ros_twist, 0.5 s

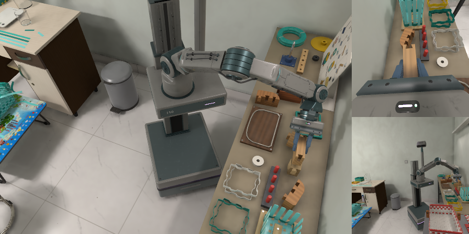R 551 379 125, 61 -38 -69, -54 -84 -1, 31. Base. Camera 1016 -167 1104, -61 9 -79, 22 97 -6

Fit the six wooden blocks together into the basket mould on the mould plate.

twist: {linear: {x: -0.225, y: -0.019, z: -0.007}, angular: {x: 0.03, y: 0.01, z: -0.08}}
gripper: {position: 0.000}
cmd_vel: {linear: {x: 0.000, y: 0.000}, angular: {z: 0.000}}
